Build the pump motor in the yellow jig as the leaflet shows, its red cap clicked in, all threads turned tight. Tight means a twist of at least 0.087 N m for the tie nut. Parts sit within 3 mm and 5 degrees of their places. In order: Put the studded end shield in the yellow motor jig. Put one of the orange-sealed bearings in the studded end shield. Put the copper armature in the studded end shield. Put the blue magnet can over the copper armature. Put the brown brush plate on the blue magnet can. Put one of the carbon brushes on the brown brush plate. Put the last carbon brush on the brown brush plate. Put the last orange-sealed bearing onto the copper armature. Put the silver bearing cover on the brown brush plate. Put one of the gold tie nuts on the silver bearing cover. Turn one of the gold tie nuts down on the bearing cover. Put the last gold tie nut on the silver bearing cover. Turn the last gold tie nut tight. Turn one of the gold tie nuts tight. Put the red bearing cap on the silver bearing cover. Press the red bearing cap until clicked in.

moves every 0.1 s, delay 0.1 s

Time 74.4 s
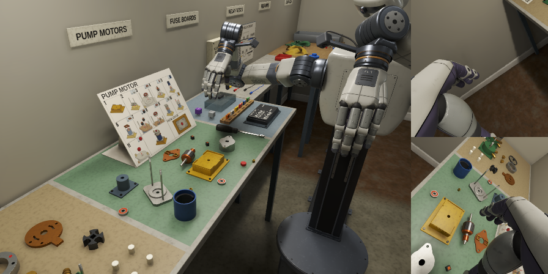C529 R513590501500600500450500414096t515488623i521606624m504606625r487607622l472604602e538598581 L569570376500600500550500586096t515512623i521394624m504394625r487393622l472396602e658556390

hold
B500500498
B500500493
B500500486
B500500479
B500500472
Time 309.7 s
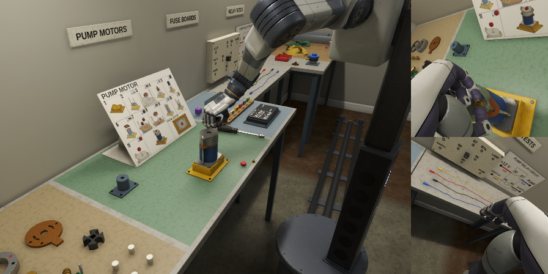C529 R677530642500600500428500569096t515488623i521606624m504606625r487607622l472604602e748538599 L507618476500600500597500524001t518467605i519445607m506457573r490460565l479461559e538519417

Lm500500497r500500497
L500500501500501500500t501486493i501515491m500500497r500500497l501499498
L500500500500508500500m500500497l501499498
L500500500500517500500m500500497r500500497l501499498
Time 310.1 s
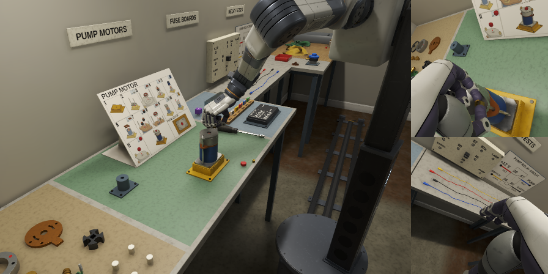C529 R677530642500600500428500569096t515488623i521606624m504606625r487607622l472604602e748538599 L507618477500600500597500524000t518465606i519445608m506457569r490460561l479460556e538519417

L499500500500528500500i503515490m500500497r500499497l500500498
L499501501500536500500
L499501501500541500500t502486492m500500497r500499498l500500498
L499500501500542500500
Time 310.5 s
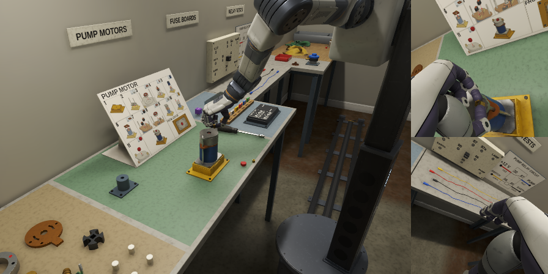C529 R677530642500600500428500569096t515488623i521606624m504606625r487607622l472604602e748538599 L506618477500600500599500486000t517465606i519445608m506457566r490459558l479460554e539512416

L499500501500543499500
L499500502500543499500m500499499r500499499l500499498
L499500502501542500500
L500500502501542500500
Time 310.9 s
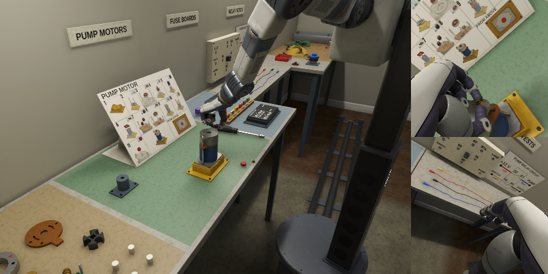C529 R677530642500600500428500569096t515488623i521606624m504606625r487607622l472604602e748538599 L506618477500600500576500435000t518465606i519445608m506456564r490459557l478459552e541503416

L500500501500542500500m500499499r500499499
L500501501500543500500
L500501501500543500500
L500501501500542499500
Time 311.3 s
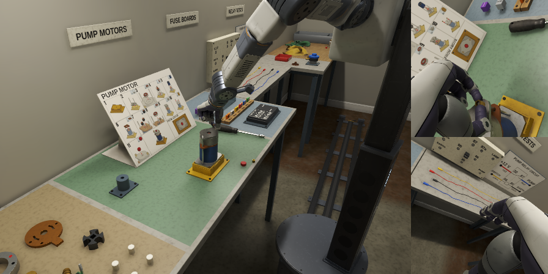C529 R677530642500600500428500569096t515488623i521606624m504606625r487607622l472604602e748538599 L506618478500600500531500405000t518465606i519445608m506455563r490458556l478458551e543506413

L500501501500543499500
L500501501500543500500
L501501501500542500500
L501501501500542500500
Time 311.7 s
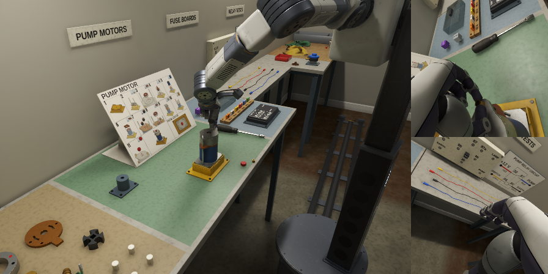C529 R677530642500600500428500569096t515488623i521606624m504606625r487607622l472604602e748538599 L506618478500600500476500403000t518465606i519445608m506455563r490458556l478458551e541513414

L501501501500543500500
L501501500500543500500
L501501500500542500500
L501501500499542499500
